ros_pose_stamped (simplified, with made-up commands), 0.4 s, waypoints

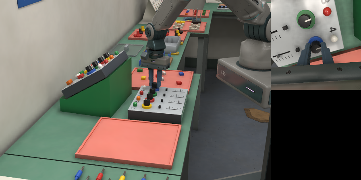R 446 -140 847, 0 0 -100, 71 -70 0, 22. Base. Camera 979 1271 1420, -28 -89 -37, -95 30 0
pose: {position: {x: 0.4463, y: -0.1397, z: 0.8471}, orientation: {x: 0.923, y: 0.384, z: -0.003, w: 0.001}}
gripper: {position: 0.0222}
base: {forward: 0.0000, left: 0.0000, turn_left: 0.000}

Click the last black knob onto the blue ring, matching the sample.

pose: {position: {x: 0.4462, y: -0.1398, z: 0.8421}, orientation: {x: 0.923, y: 0.384, z: -0.003, w: 0.001}}
gripper: {position: 0.0003}
base: {forward: -0.0002, left: 0.0000, turn_left: 0.000}
